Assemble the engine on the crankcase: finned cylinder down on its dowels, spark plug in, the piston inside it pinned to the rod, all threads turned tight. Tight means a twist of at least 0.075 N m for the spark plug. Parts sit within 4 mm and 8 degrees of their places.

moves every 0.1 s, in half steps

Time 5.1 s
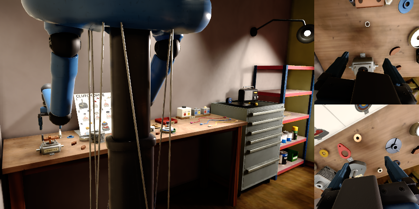C509 R449587636500600500595500532094e485540565 L343587574500600500595500533094e386553511

hold
R500490500
R500474500
R500466500
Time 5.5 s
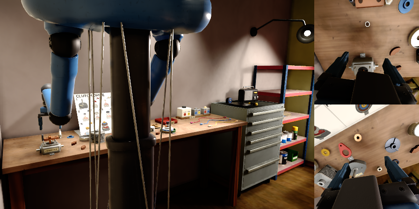C509 R449584636500600500595500532094e485540566 L343587574500600500595500533094e386553511

R499466498
R499476498
R500490500
hold
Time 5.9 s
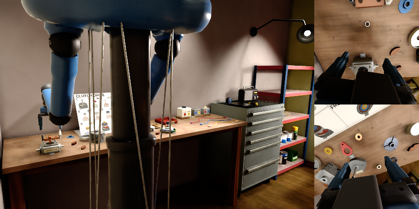C509 R449580636500600500595500533094e484539566 L343587574500600500595500533094e386553511

hold
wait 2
R502498499 L499496498
R502488499e500490500 L499486498e500488500
R499472498e500472500 L500472500e500472500
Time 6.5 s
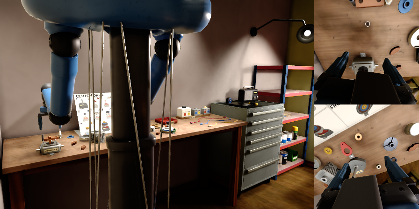C509 R450579636500600500595500532094e484538567 L343586574500600500595500533094e386552511

R499456498e500460500 L502458499e500460500
R499450498e499456502 L502450499e501458502
R502452499e501458502 L500452500e499458502
R502456499e500460500 L500458500e500460500
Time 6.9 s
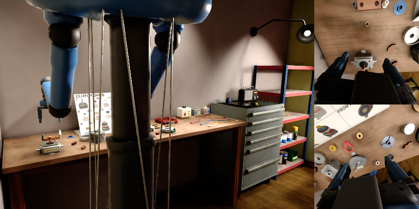C509 R449569636500600500595500533094e484529567 L343576574500600500595500533094e386543512

R500468500e501462498 L500468500e501462498
R500484500e501474498 L500484500e503472497
hold
hold
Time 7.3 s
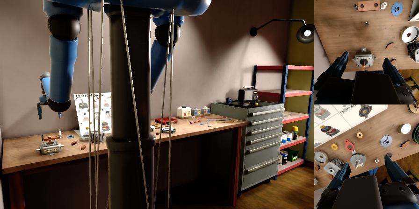C509 R450564636500600500595500533094e484523566 L343571574500600500595500533094e386537511

hold
hold
hold
B502497499
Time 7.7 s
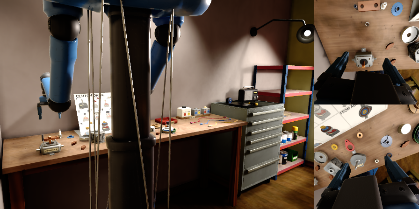C509 R450564636500600500595500532094e484524566 L343571574500600500595500533094e386537511

B505490498
B510482497
B515474496
L508498506 B519466494
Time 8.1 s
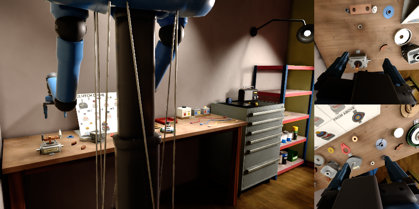C509 R457563643500600500595499531094e490524572 L350571583500600500595500531094e392537518

B522460492
B525455491
B527452491
B528449491
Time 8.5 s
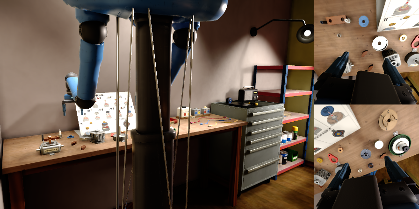C509 R476564659500600500596500529094e508524589 L368571601500600500596500529094e408537537

B529447490
R500500500 B530446490
B530446490
B528448490
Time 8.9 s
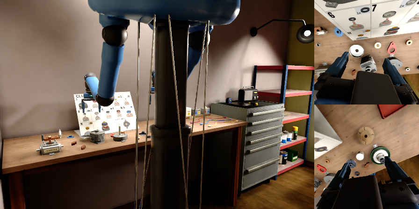C509 R503564682500600500597500526094e530523608 L393571628500600500597500526094e429537559

B526452491
B524456492
B522461493
B518468494
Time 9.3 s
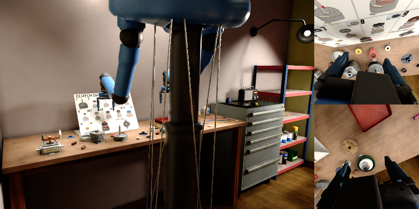C509 R524564697500600500597500523094e550523623 L412571645500600500597500523094e446537577

B514475495
B510482496
B506490498
hold
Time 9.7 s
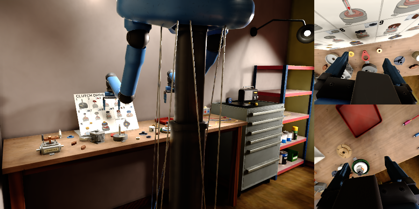C509 R531564703500600500597500522094e558523629 L419571652500600500597500523094e454537585

hold
L514506498500494500468 B500500500
L538514504502484499500
L561522512504476501500
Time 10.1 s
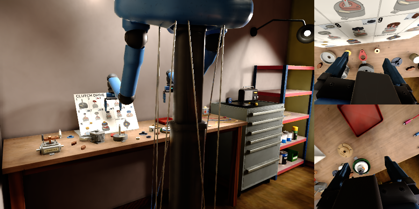C509 R529564702500600500597500523094e557523629 L423573652500600501595500531094e456538584

L579528516507472502500
L585532514502468501500
L586534510497466497500
L583534508497466497500
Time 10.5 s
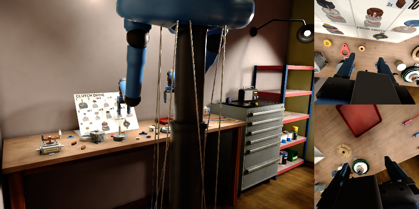C509 R531564702500600500597500522094e558523629 L443581656499600501585500553062e464541580

L583532508498464499500
L586532510499464498500
L587534514499464498500
L587532514500464500500
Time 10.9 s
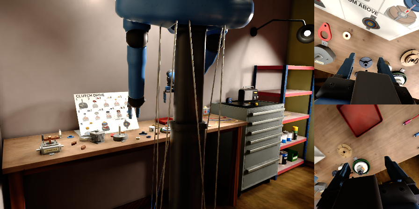C509 R530564702500600500597500523094e558523629 L462588658500600500567501575062e470542580

L587532514502466499500
L588534511501466498500
L586532512499464498500
L582532513500466500500
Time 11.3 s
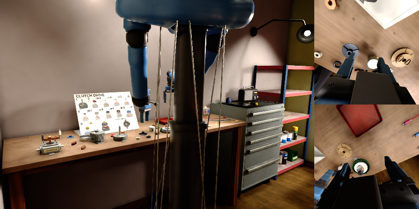C509 R530564702500600500597500522094e558523629 L479595661500600500547500588062e476541581

L575532511502468499500
L552526507502476499500
L526520505502486499500
L511512501499492498500
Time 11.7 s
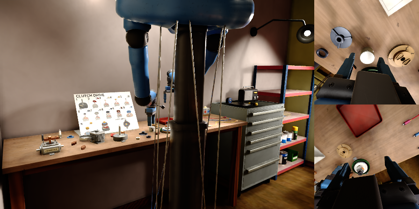C509 R531564702500600500597500522094e558523629 L491602663499600500530500595062e480540583

L504504499
hold
hold
hold
